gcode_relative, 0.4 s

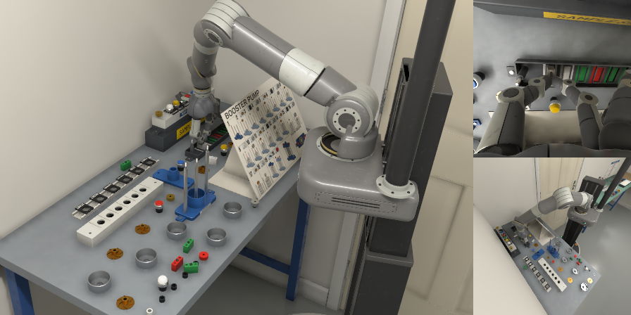R 526 -387 912, -2 -7 -100, -31 -95 8, 0, tips 0 -12 176, 30 122 159, 0 8 179, -30 122 159. Base. Camera 139 1292 1903, 13 -84 -53, -98 -19 6

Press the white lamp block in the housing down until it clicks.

G91 G1 X-1.3 Y0.6 Z-9.1
M100 (thumb) 0.0 1.6 -1.6
M100 (index) 0.0 -3.1 2.0
M100 (middle) 0.0 -8.1 -3.6
M100 (ring) 0.0 -3.1 2.0
